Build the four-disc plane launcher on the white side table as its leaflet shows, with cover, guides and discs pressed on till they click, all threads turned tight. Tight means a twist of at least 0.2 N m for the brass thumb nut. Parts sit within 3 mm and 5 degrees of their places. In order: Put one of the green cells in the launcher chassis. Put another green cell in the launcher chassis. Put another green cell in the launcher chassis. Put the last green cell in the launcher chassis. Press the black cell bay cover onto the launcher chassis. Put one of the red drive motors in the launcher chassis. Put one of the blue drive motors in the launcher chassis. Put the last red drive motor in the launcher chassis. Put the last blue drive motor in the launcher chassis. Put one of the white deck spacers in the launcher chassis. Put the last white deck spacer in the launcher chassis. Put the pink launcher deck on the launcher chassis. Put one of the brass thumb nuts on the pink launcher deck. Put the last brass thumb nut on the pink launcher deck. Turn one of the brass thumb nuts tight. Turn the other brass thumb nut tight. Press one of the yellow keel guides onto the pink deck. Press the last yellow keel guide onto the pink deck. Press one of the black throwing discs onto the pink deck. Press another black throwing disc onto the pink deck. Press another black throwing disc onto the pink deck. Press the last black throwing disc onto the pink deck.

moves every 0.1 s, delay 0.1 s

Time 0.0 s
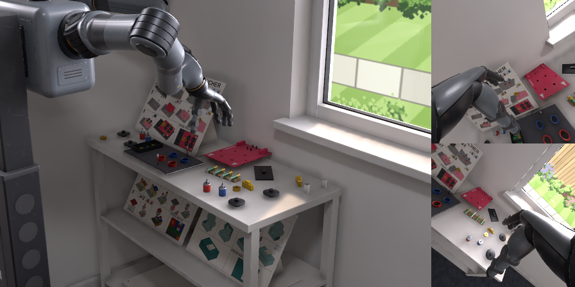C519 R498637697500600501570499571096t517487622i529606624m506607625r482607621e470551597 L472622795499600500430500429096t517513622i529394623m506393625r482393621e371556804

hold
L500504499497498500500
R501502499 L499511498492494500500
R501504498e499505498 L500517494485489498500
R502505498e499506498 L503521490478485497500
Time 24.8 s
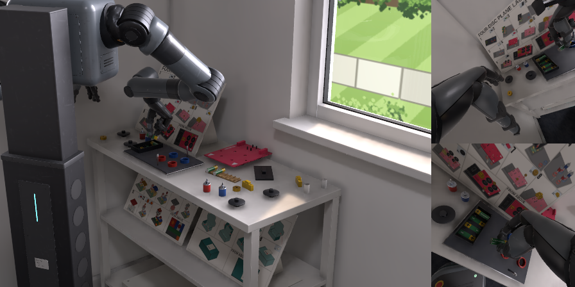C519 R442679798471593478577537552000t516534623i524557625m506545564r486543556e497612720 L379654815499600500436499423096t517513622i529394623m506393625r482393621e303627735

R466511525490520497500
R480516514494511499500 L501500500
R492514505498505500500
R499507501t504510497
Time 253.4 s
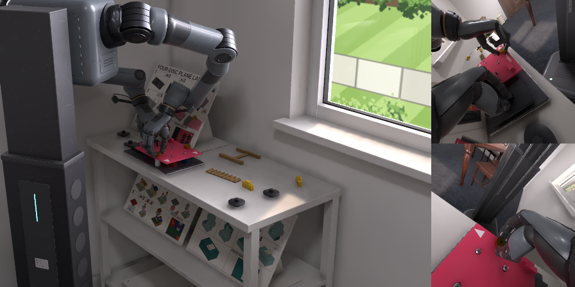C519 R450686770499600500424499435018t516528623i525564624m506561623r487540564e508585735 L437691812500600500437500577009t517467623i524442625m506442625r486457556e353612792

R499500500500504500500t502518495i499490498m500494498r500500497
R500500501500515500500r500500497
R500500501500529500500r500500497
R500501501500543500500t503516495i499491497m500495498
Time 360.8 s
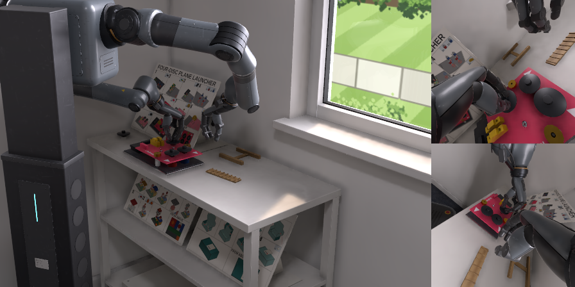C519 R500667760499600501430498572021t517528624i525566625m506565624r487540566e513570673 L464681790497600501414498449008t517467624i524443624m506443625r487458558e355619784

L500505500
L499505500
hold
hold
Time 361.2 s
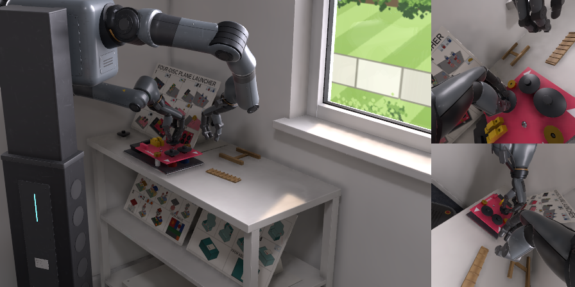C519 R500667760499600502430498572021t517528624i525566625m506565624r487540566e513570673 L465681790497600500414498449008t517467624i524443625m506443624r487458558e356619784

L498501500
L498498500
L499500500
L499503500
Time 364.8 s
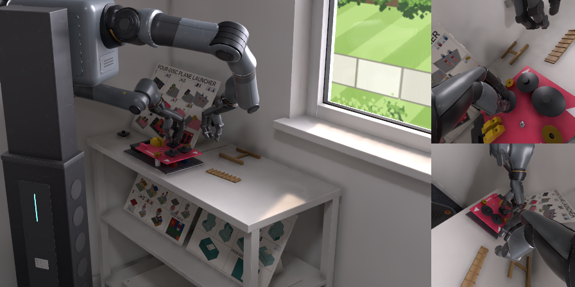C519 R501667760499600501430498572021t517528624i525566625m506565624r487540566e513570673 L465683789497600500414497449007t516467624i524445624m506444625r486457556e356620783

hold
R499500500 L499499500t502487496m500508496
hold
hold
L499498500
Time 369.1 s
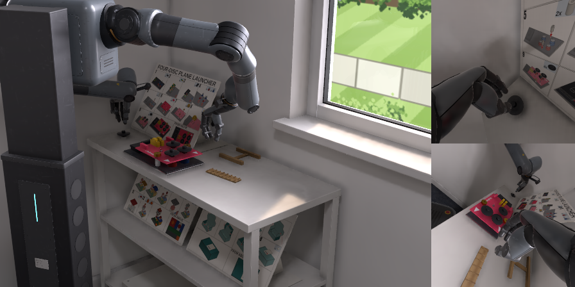C519 R500667760499600501430498572021t517528624i525566625m506565624r487540566e513570673 L409685856500600500549500413022t516472624i525435625m506434625r487460567e347621784

L499510500
L499520500
L498523500
L499519500
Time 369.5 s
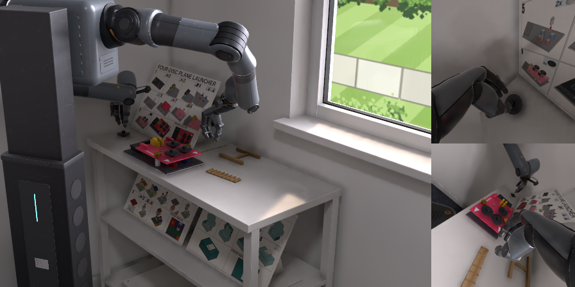C519 R500667760499600501430498572021t517528624i525566625m506565624r487540566e513570673 L409688856500600500549500413022t516472624i525435625m506434625r487460567e348621783

L499514499
L500509500
L500505500
hold
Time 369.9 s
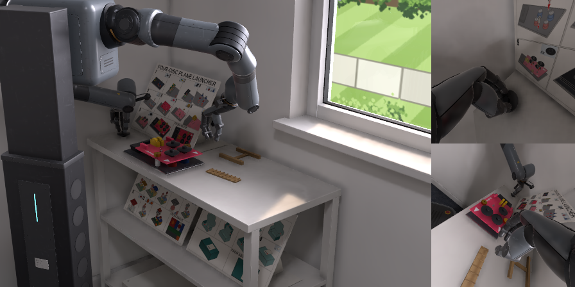C519 R500667760499600501430498572021t517528624i525566625m506565624r487540566e513570673 L408695856500600500549500413021t516472624i525435625m506434625r487460567e350622782

hold
L501502499
hold
L501501499t501500499m500500499
Lt501496500i500503500m500504500
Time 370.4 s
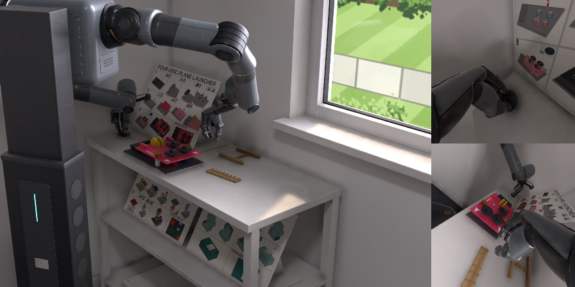C519 R500667760499600502430498572021t517528624i525566625m506565624r487540566e513570673 L409695856500600501549501413021t516472624i525435625m506434625r487460567e351622782

L500500500t501495500i499506500m500505500
hold
Lt500495500i499506500m500506500
Lt500495500i499506500m500506500
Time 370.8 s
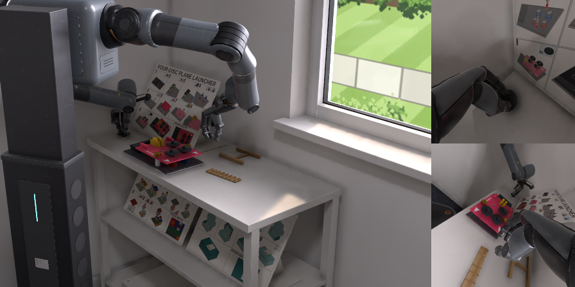C519 R500667760499600502430498572021t517528624i525566625m506565624r487540566e513570673 L409695856500600500549500413012t517468624i525440625m506439625r487460567e351622782

Lt500500499i500501500m500506500
L499501500t500498499i500503499m500501499
L499501500t501493498i500505498m500502498r500500499
Lt501491498r500500497
Lt501491498
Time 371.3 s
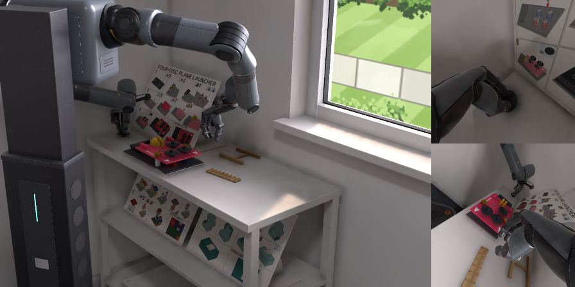C519 R500667760499600501430498572021t517528624i525566625m506565624r487540566e513570673 L409695856500600500549500413009t517468624i525442625m506443624r487460567e350622782

Lr500500497
Lr500500497
Lm500503499r500500497
Li500505498r500500497
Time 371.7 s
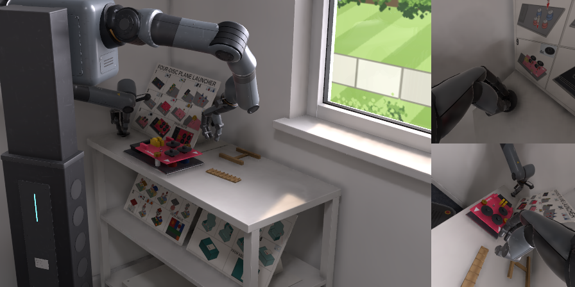C519 R500667760499600501430498572021t517528624i525566625m506565624r487540566e513570673 L408695856500600500549500413008t517467624i525442625m506443624r487460563e350622782

L500495500r500500497
L499488500e495498505
L500477500e490496506
L500466500r500499499
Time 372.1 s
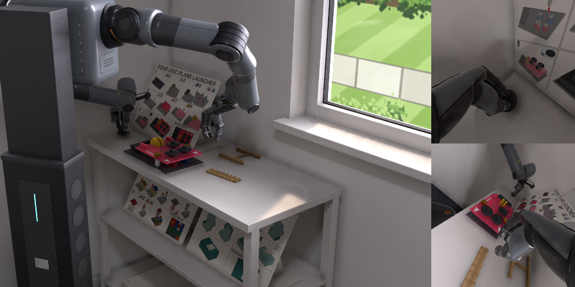C519 R500667760499600501430498572021t517528624i525566625m506565624r487540566e513570673 L408693856500600500549500413008t517467624i525442625m506443624r487460559e349621783

L504455494500503500500
L508451486500508500500
L518464470500518500500
L527483455499527501500e482504495
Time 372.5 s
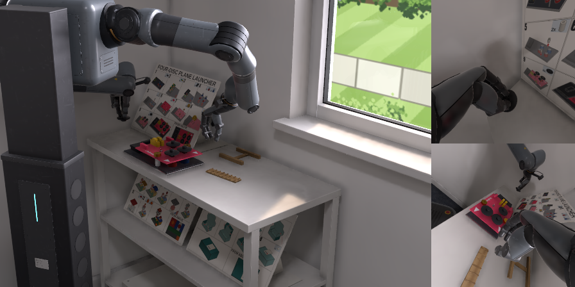C519 R500668760499600501430498572021t517528624i525566625m506565624r487540566e513570673 L410676853500600501544501410008t517467624i525442625m506443624r487459558e343621784

L532495447499531501500e484504495
L533499446499532500500e487503495
L533501445499533500500e491502496
L532501447500532500500e494501498
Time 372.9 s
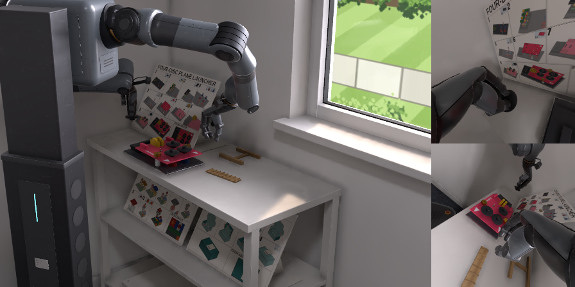C519 R500667760499600501430498572021t517528624i525566625m506565624r487540566e513570673 L423671832500600500503500400008t517467624i525442625m506443624r487459558e336622782

L533501446499532500500e498500500
L532501446499532500500e501499502
L532501445499533500500e505498503
L532501446499533499500e509497504
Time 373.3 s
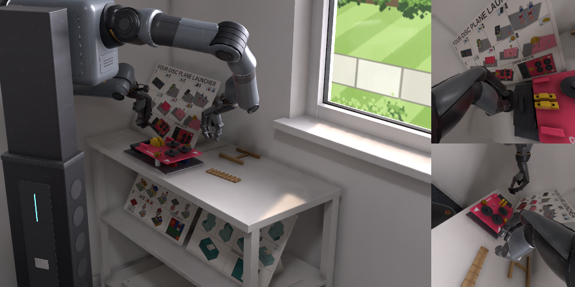C519 R500667760499600501430498572021t517528624i525566625m506565624r487540566e513570673 L435671812499600500462500407008t517467624i525442625m506443624r487459558e335622782

L532500449499531499500e513496505
L528501454499527500500e515496506
L522501464499521500500
L515502475499515499500
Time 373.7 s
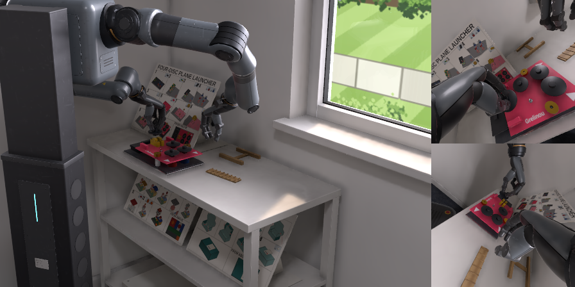C519 R500667760499600501430498572021t517528624i525566625m506565624r487540566e513570673 L448671790499600500425500434008t517467624i525442625m506443624r487459558e340621784

L507502487499508499500
hold
hold
L500499501500500500500
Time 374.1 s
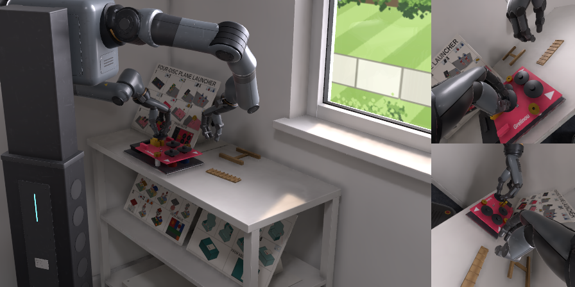C519 R500667760499600501430498572021t517528624i525566625m506565624r487540566e513570673 L453672781500600499414499449008t517467624i525442625m506443624r487459558e343620785

L501501500
L502511500501500500500
L501520500
L499519500501500500500
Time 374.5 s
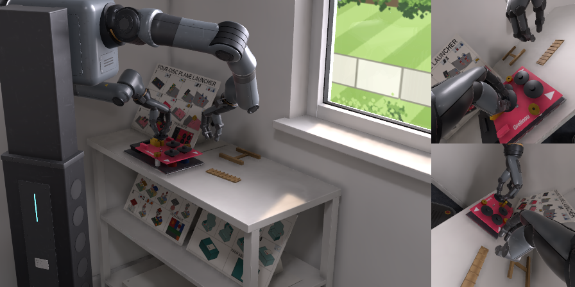C519 R500667760499600501430498572021t517528624i525566625m506565624r487540566e513570673 L454674781500600500414500449008t517467624i525442625m506443624r487459558e344621784

L499514500501500500500
hold
L500502500
hold
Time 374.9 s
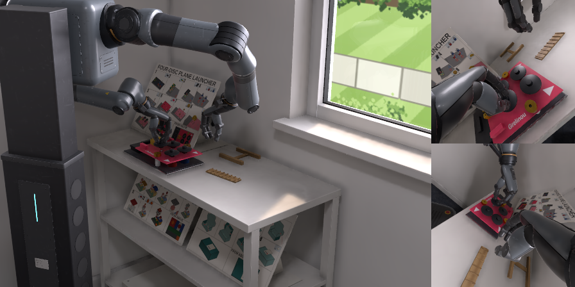C519 R500667760499600501430498572021t517528624i525566625m506565624r487540566e513570673 L453680781499600501414500449008t517467624i525442625m506443624r487459558e344622782

hold
L500501500499500501500
L499502500498500501500
L500504500
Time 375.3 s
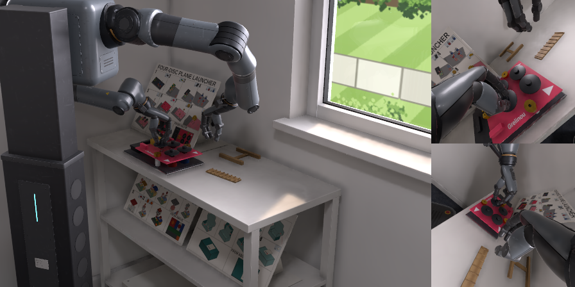C519 R500667760499600501430498572021t517528624i525566625m506565624r487540566e513570673 L453680781499600500414499449008t517467624i525442625m506443624r487459558e344622782

L500506500
L500505500
hold
hold
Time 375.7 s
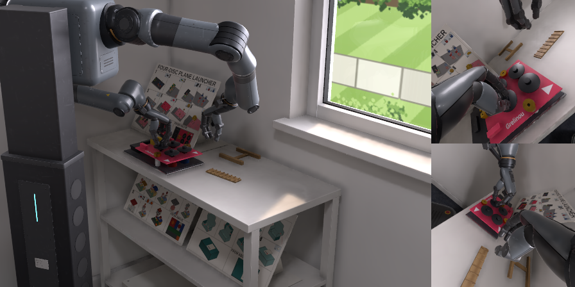C519 R500667760499600501430498572021t517528624i525566625m506565624r487540566e513570673 L453682781498600499414498449008t517467624i525442625m506443624r487459558e344623782

hold
L500502500t502488496i499507498m500504498r500499500
L500505500t502485495i499508498m500505498r500499499
L500508500
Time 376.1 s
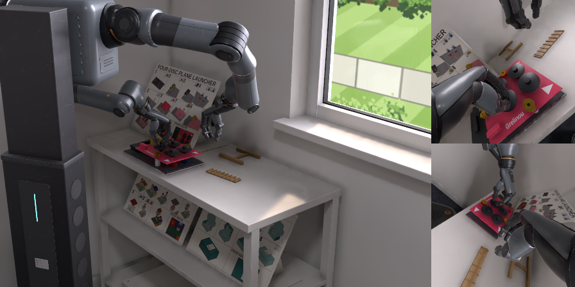C519 R500667760499600501430498572021t517528624i525566625m506565624r487540566e513570673 L454683781499600499414498449007t517466623i525442625m506443624r487458558e344623782

L500510500r500499499
R501500500 L500513500
L499516500
hold
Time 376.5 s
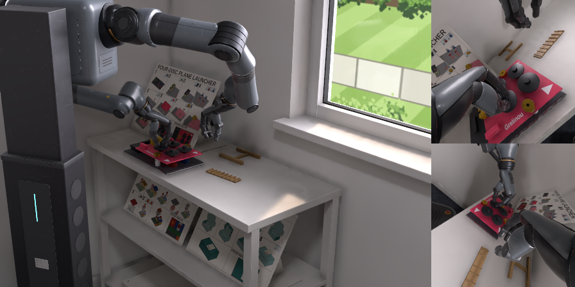C519 R500667759499600502430498572021t517528624i525566625m506565624r487540566e513570673 L454683781500600500414500449007t516467623i524443625m506444624r486457557e345623781

L499514500499500502500
L499510500e501499502
L499505500
L499500500
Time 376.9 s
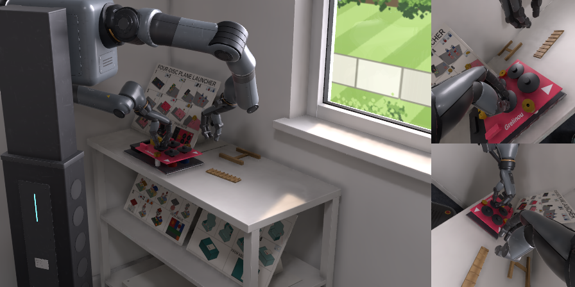C519 R500667760499600502430498572021t517528624i525566625m506565624r487540566e513570673 L454683781499600499414498449007t516467623i524443625m506444624r486457557e345623782

L499497500
L499497500t502485496i499508497m500505497r500500499
Lt502488497i499507498m500505498
R499500500 L499497500t502487496i499508497m500506497
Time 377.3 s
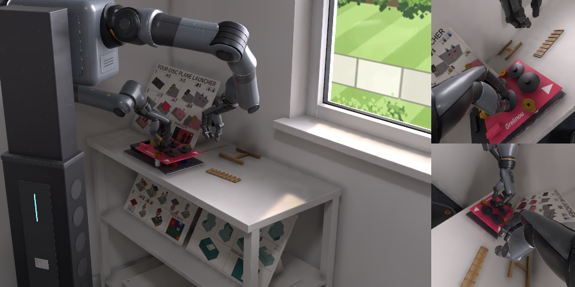C519 R501667760499600501430498572021t517528624i525566625m506565624r487540566e513570673 L454683781498600499414497449007t516466623i524442625m506444624r486457557e345622782

hold
Lt502486496i499509497
hold
L500497500
L500496500
hold
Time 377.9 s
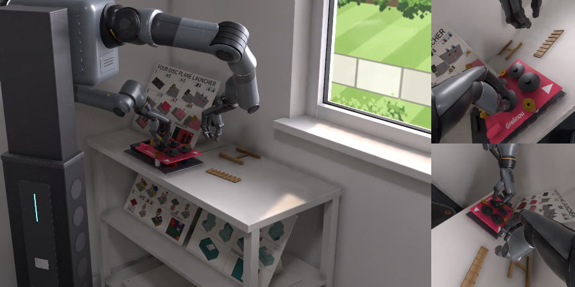C519 R500667760499600501430498572021t517528624i525566625m506565624r487540566e513570673 L453683781498600499414497449006t516466624i524442625m506444624r486457556e344622782

Lt501488496
Lt501496498i500502499m500502499
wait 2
Lt501495499
L500501499
L501501498
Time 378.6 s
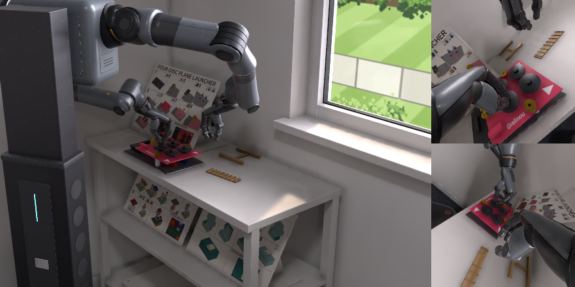C519 R500667760499600501430498572021t517528624i525566625m506565624r487540566e513570673 L453681781498600499414498449000t517460622i524447624m506446623r486457556e344622783

Lt501494498i500503499
Lt501493498i500504499m500503499
R501500499 Lt501492497m500504499
hold
Lt501494498i500503499m500502499r500500501
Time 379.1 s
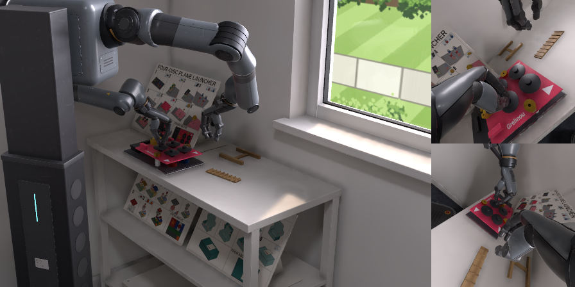C519 R500667760499600501430498572021t517528624i525566625m506565624r487540566e513570673 L454681781498600499414498449000t517459622i524447624m506446623r486457556e345622782

Lt500501500i500496500m500496500r500502504
Lt500510501i501489501m500490501r500503509
Lt500513501m500488501r500501507
Lt500514501i501491500m500491501r500500506
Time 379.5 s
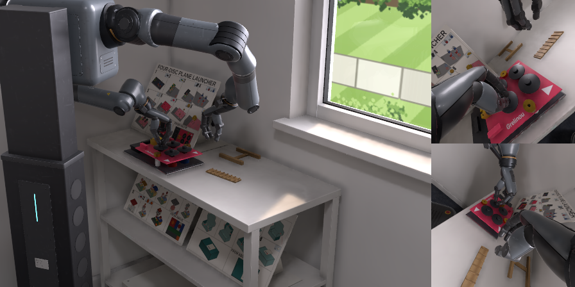C519 R501667760499600501430498572021t517528624i525566625m506565624r487540566e513570673 L454681781498600499414498449005t517463622i525441624m506441624r487460562e345622782

Lt500508501i500495500r500500503
Lt500502500
R499500501 L499500501
R499500501 L499502501t500499500
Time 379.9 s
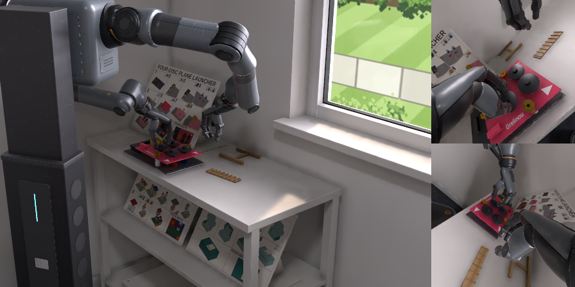C519 R501667760499600501430498572021t517528624i525566625m506565624r487540566e513570673 L454682781498600499414498449022t517473623i525434625m506434624r487460566e345622782

L499504500
L499505499
hold
hold
